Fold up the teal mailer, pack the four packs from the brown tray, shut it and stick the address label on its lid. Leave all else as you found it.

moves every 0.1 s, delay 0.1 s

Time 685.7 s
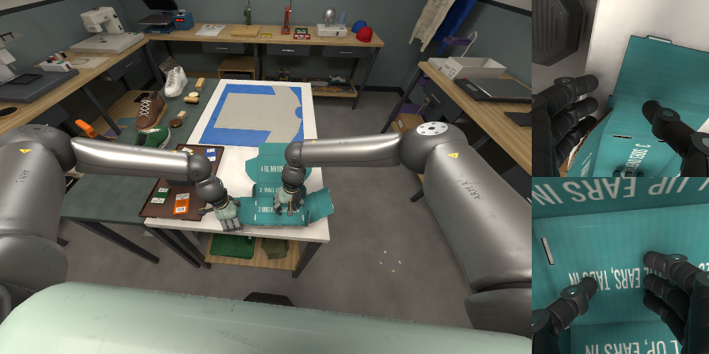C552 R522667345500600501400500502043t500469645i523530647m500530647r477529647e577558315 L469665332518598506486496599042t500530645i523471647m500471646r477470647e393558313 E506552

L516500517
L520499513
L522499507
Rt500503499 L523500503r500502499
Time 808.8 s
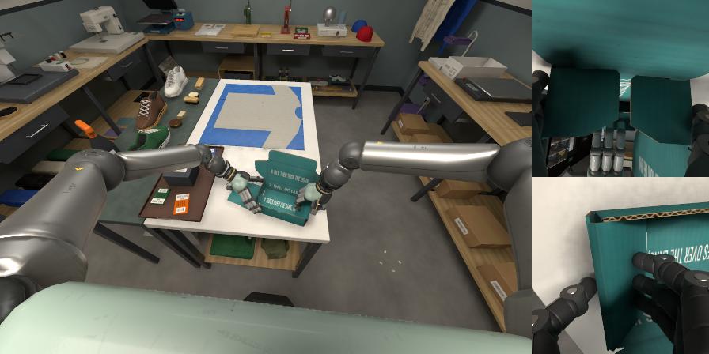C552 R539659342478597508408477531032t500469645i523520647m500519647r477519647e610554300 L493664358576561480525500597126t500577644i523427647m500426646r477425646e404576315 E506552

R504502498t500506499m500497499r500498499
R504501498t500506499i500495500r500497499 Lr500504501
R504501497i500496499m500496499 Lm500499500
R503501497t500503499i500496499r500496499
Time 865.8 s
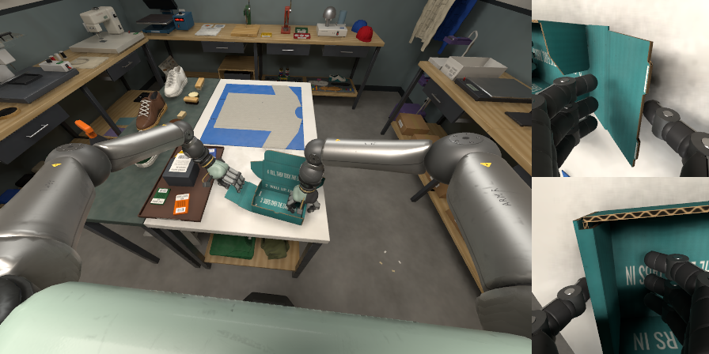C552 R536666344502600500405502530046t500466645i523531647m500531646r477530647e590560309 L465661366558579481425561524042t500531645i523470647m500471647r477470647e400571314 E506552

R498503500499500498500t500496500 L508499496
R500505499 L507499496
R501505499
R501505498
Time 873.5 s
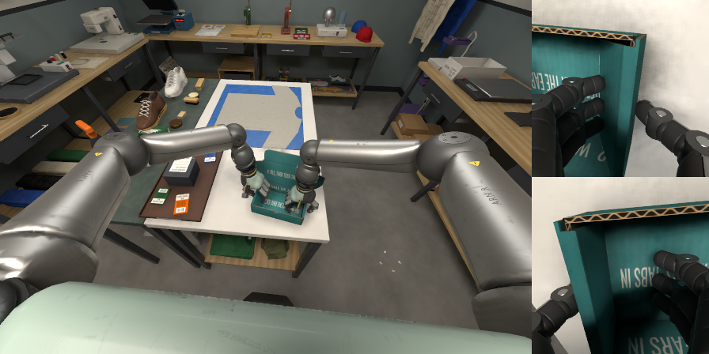C552 R535668345503600499405503530060t500460645i523539647m500538647r477539647e587561311 L491664357521598494406522528027t500522644i523478646m500478646r477478646e419570322 E506552

L500503500501500502500t500495499i500504499m500504499r500504499
Lt500494499i500504499m500504499r500504499
Rm500499500 Lt500493498i500505499m500504499r500504499
Lt500493498m500504499r500504499
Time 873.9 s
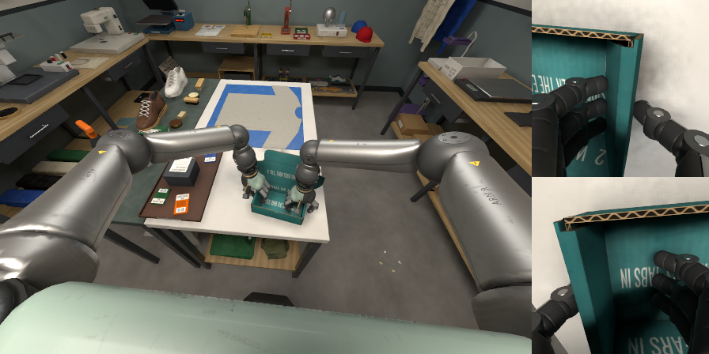C552 R535668345503600499405503530060t500460645i523539646m500538647r477539647e587561311 L491665358518598495406519528022t500520643i523481646m500481646r477481646e421569323 E506552

Rm500499501r500504501 L501500499t500492498i500505499m500505499r500505499
Lt500491498
Rm500500501 L501501499t500490497i500505499m500505499r500505499
L502502499t500489497i500506499m500506499r500506499
Lt500488496i500507498r500507498
L502503499t500487495m500507498
Lt500486495i500507498
Rm500501500 Lt500485495r500507498
hold
Lt500484494i500508498m500508498r500508498
hold
Lt500482493i500509497m500509497r500509497
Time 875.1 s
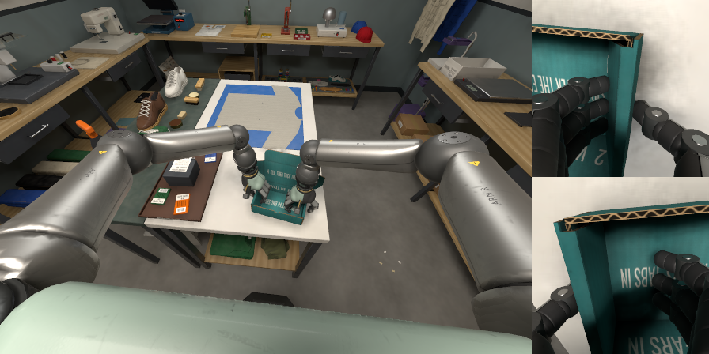C552 R535668345504600499405504530061t500460645i523539646m500538647r477539647e587561312 L491665358518598495406519528018t500519644i523483646m500483646r477483646e421569323 E506552

Ri500500501m500502501
Lt500481492i500510497r500510497
hold
Lt500479491m500510497r500510496
hold
Rr500504500 Lt500478490i500511496m500511496r500511496
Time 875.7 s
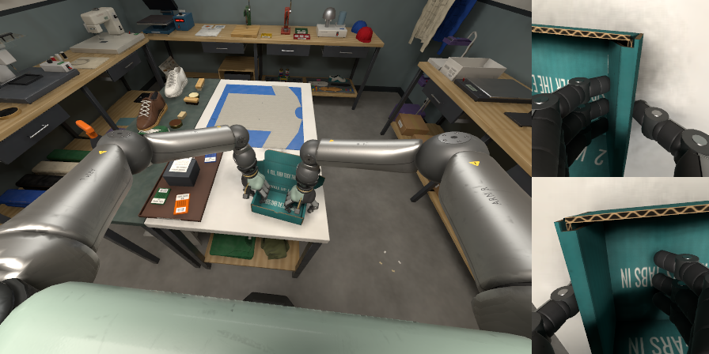C552 R535668345503600499405503530061t500460645i523539647m500538647r477539647e587561312 L491666358518598495406519528018t500519643i523483646m500483646r477484646e421569323 E506552

Rm500503500 L502502498499500497500
L502501498498500495500t500477489i500511496r500511496
L502501499498500493500
L502500499498500493500t500476489i500512496m500511496r500512496
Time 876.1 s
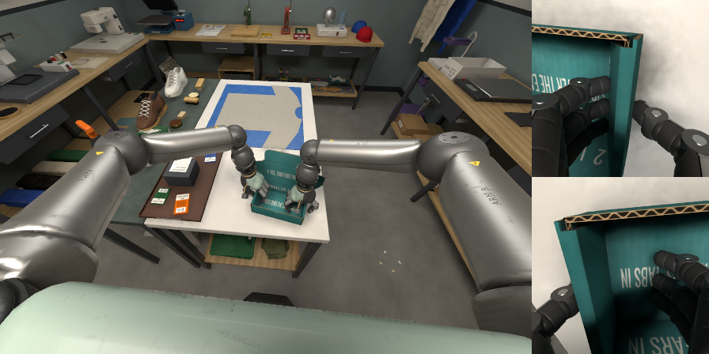C552 R535668345503600499405503530061t500460645i523539647m500538647r477540646e587561311 L490665358522597494407522528016t500518643i523484645m500484646r477484645e419570323 E506552

L502500498498500493500
L503499498498500492500
Rm500504500 L503499498498500493500
Ri500501500r500503501 L503498499498500494500
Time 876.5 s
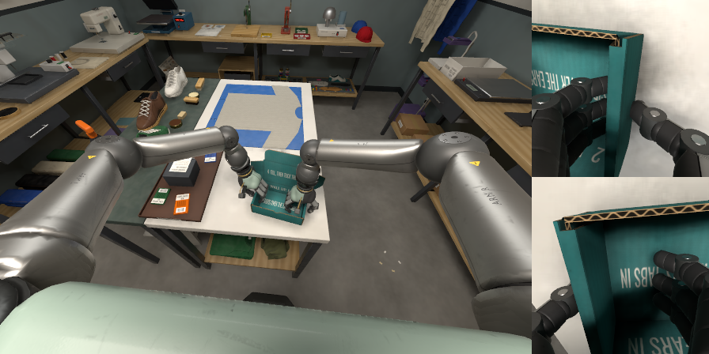C552 R535668345503600499405504530061t500460645i523538647m500538646r477540646e587561311 L490666357531595491409532527013t500516642i523485645m500485645r477485645e414572320 E506552

Rr500502501 Lt500478490i500513495m500512496r500513495
Ri500503500 L503498499499500497500
Rm500501501r500502501
L502497499500500499500t500479490i500512496m500511496r500511496
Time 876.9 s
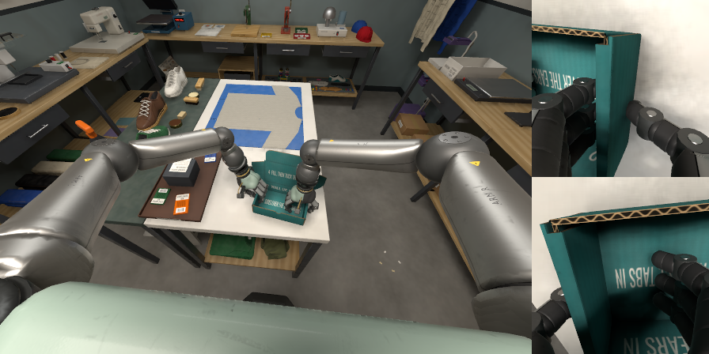C552 R535668345503600499405504530063t500460645i523537646m500541646r477539646e587561311 L490666357536593489411537526007t500513642i523488645m500488645r477489645e412573319 E506552

Ri500503500m500500501 L503497500
hold
Ri500502501 Lt500479489i500512495m500511496r500511495
Rm500501501 L502498499501500500500
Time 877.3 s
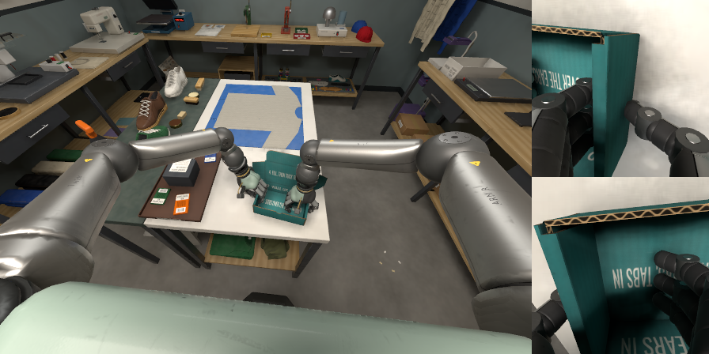C552 R535668345503600499405503530062t500460645i523540646m500539646r477539646e587561311 L491666357536593489411538526005t500512642i523489645m500489645r477490645e413573319 E506552

L502502499502500504500
L503506499502500508500
Ri500500501 L504509498503500512500
L504510498505500515500
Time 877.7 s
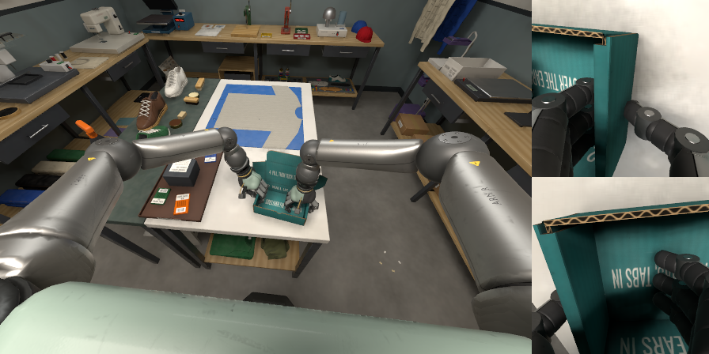C552 R535668345504600499405504531061t500460645i523540647m500539647r477540647e587561311 L491666358531595491409532527004t500511642i523489645m500489645r477490645e415572321 E506552

L504508498505500516500
Ri500499500r500501500 L504507498505500517500
L504507498505500517500
L504507499505500517500
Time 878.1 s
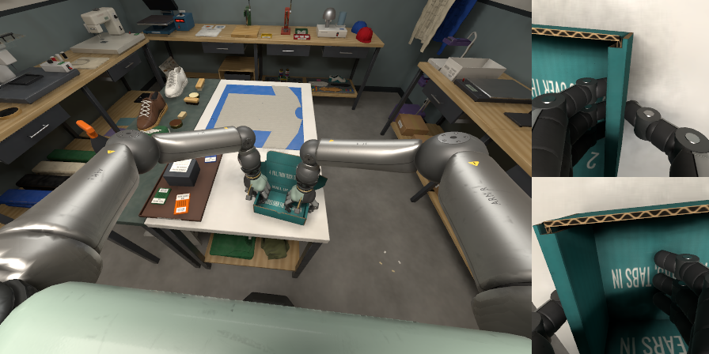C552 R535668346503600499405504531061t500460645i523540647m500539647r477540647e587561312 L491667358509600498404510528003t500511642i523490645m500490645r477490644e427570325 E506552

Rm500502500 L503507499504501514500
L502507499503500510500
L501507499501500505500
Lt500477488i500510497r500509498
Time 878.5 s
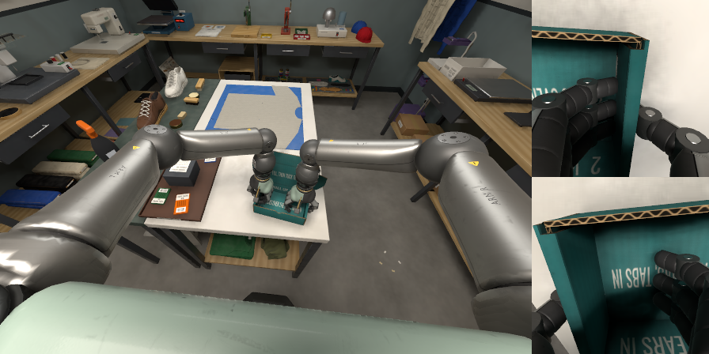C552 R535668346503600499405503531062t500460645i523540647m500539647r477540647e586561312 L492667358490599503405489528004t500512643i523491644m500491644r477491643e439568327 E506552

hold
hold
R502501497t500502500i500498500m500499500r500498500
R503497497t500505500i500495500m500495500r500495500 L500506500t500478489i500509497r500508497e505497501
